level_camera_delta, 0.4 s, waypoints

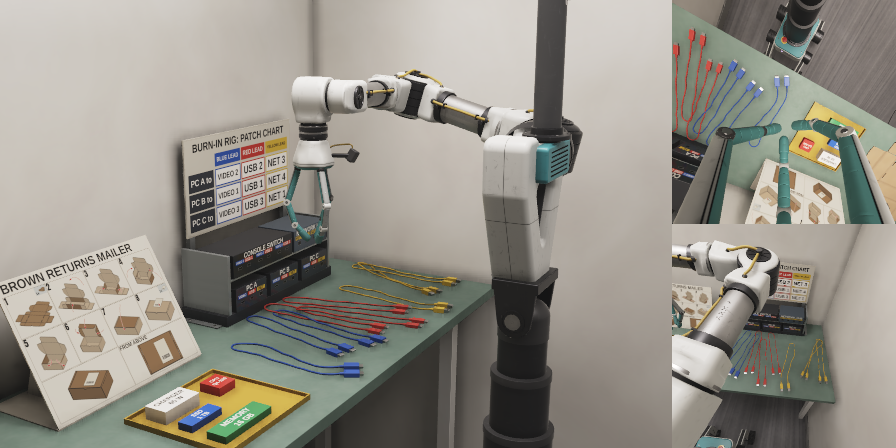R -48 476 1765, 0 100 -4, -55 -4 -84, 17, tips 0 -11 200, 17 10 200, -11 6 199. Base. Camera 781, 0 25 97, 100 0 0

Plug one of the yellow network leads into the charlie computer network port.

R583524633502524500501t500500500i500500500m500500500 B500500500
